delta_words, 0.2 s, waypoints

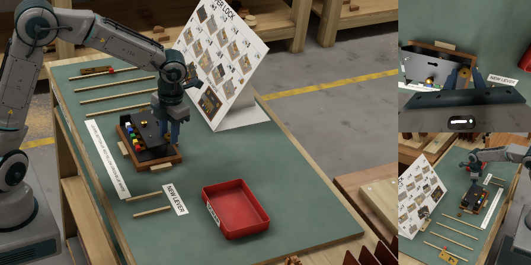R -17 1126 1436, -1 100 0, 66 1 -75, 35. Base. Camera 2104, 4 61 79, 100 -6 0

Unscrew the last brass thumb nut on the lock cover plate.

R right 0 cw 4 close 19 B500500500
